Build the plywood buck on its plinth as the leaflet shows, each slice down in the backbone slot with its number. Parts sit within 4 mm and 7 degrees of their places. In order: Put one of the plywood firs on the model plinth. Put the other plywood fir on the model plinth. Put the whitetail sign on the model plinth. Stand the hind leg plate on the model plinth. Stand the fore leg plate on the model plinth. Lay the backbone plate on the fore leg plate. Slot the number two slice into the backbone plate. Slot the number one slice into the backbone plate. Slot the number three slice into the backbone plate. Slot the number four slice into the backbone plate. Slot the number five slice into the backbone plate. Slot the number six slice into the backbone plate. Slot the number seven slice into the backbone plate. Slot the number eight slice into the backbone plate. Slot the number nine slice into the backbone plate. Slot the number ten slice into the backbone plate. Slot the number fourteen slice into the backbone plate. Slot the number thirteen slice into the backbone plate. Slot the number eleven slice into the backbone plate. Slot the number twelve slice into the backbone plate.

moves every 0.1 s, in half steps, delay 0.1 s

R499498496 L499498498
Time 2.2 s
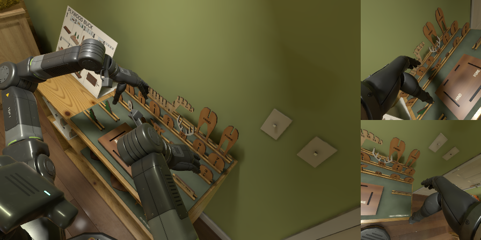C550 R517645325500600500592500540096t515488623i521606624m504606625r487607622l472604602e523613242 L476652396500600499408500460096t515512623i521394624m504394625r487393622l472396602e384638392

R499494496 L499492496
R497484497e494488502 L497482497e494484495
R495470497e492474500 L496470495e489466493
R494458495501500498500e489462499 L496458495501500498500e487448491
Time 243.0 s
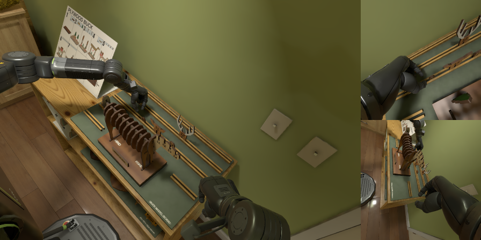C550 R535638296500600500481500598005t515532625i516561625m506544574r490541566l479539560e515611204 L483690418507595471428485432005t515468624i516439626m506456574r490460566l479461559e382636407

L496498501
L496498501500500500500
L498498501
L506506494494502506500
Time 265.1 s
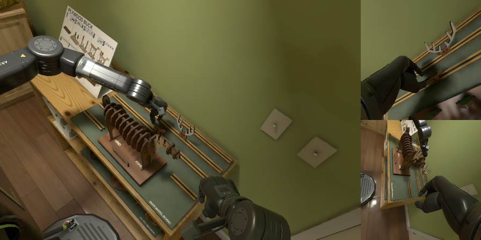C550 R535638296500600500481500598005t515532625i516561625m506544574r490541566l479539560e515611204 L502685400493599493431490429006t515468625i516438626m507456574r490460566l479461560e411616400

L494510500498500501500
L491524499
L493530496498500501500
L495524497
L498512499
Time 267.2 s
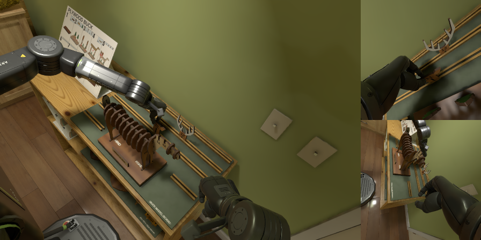C550 R535638296500600500481500598005t515532625i516561625m506544574r490541566l479539560e515612205 L501685400492599492430489430000t515462624i517446626m507456567r490460560l479461554e411616400

L501416483499536496500m500499498r500499499l500499499e480460510
Re500498500 L499422475499538496500
L501416470499538496500
L499426463499538496500r499499499l500499499e489468503
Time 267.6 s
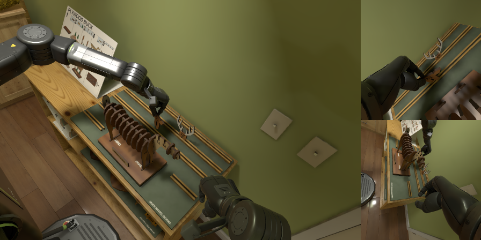C550 R535638296500600500481500598005t515532625i516561625m506544574r490541566l479539560e515610204 L502668395493600494414491451000t515462624i517446626m507455565r490460559l479460553e406609403

Re500500500 L503416461498538494500e494464500
L500422460499538496500e496472499
L502424458499538496500
L503428455499538496500
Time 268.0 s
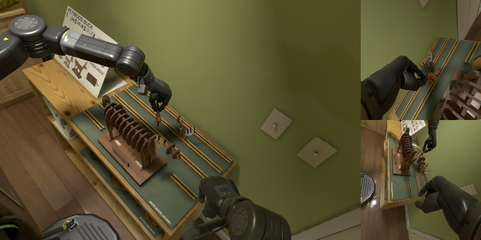C550 R535638296500600500481500598005t515532625i516561625m506544574r490541566l479539560e515611204 L503652387494600495403493477000t515462624i517446626m507455565r490459558l478459552e404602403

L503428453499538496500
L503428453499538496500
L502428451499538496500
L503430449499538496500
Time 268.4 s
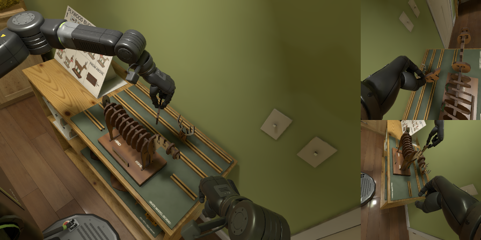C550 R535638296500600500481500598005t515532625i516561625m506544574r490541566l479539560e515611204 L504637377496600496400496505000t515462624i517446626m507455565r490459558l478459552e406599402

L503432447499538496500
L504432444499540496500e528474477
L504436444499538496500e530474474
L503440441499538496500t502492498r500499499
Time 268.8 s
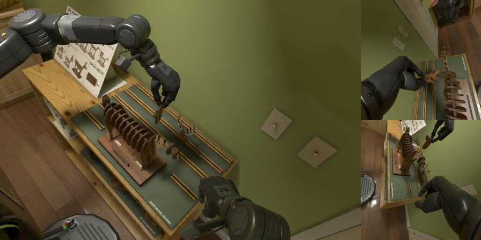C550 R535638296500600500481500598005t515532625i516561625m506544574r490541566l479539560e515611204 L505623366497600497406499533000t515462624i517446626m507455565r490459558l478459552e411595398

L502448439499536496500
L502460439499534496500
L502488451499528496500
L500512466499522498500
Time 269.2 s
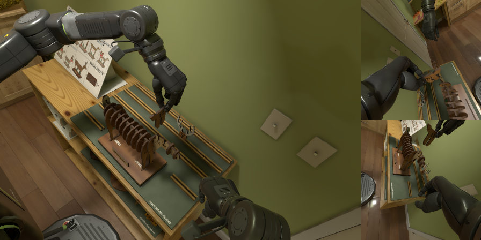C550 R535638296500600500481500598005t515532625i516561625m506544574r490541566l479539560e515611205 L507613353499600497417501556000t515462625i517446626m507455565r490458557l478459552e418591392

L499520482499514498500
L498516492499510498500
hold
hold
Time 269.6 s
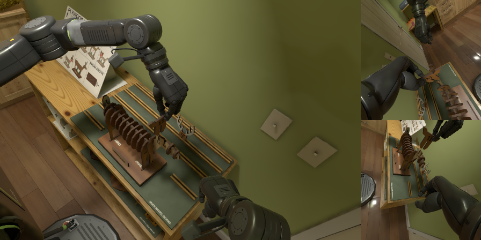C550 R535638296500600500481500598005t515532625i516561625m506544574r490541566l479539560e515611205 L507617349500600496424502564000t515462625i517446626m507455565r490458557l478459552e420595391

hold
L501502496503500503500
L504506493504500505500
L502510493503500503500
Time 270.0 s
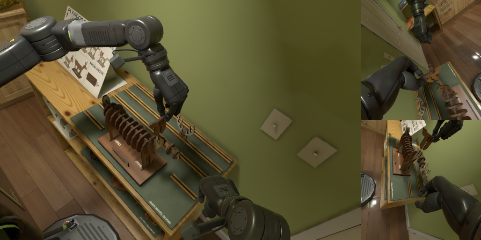C550 R535638296500600500481500598005t515532625i516561625m506544574r490541566l479539560e515611205 L508618349499600498424500565000t515462625i517446626m507455565r490458557l478459552e421595391

L499512498
L496514501
L494518502
L496520499
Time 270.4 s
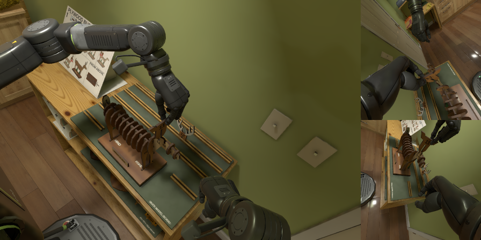C550 R535638296500600500481500598005t515532625i516561625m506544574r490541566l479539560e515611205 L508621348498600498424499565000t515462625i517446626m507455565r490458557l478459552e422596390

L498520499
L498520499
L496518499
L496510501
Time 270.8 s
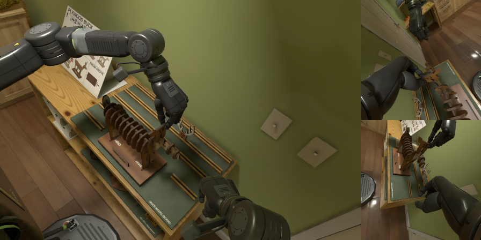C550 R535638296500600500481500598005t515532625i516561625m506544574r490541566l479539560e515611205 L508626348498600498424499565000t515462625i517446626m507455565r490458557l478459552e422598391

L496502501
Lt503492497i501509497
hold
hold
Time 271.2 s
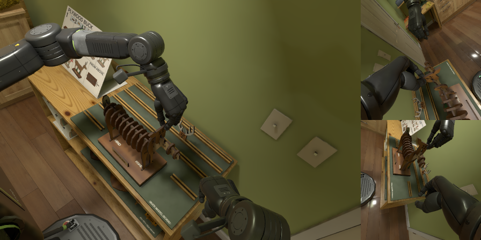C550 R535638296500600500481500598005t515532625i516561625m506544574r490541566l479539560e515611205 L508627348498600498424499565000t516462625i517446626m507455565r490458557l478459552e422599391

L496504501
L496512501e497502503
L496518501e497506503
L496520501e497508503
